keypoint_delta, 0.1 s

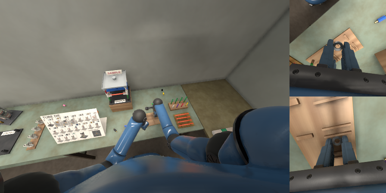R 105 880 420, 0 100 0, -21 0 98, 22. L -20 722 250, 5 100 8, -80 -1 60, 22. Base. Camera 901, 0 81 59, 100 0 0

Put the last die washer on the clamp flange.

R499476492499501513501501488 L480500502507501492489500509 B500500500
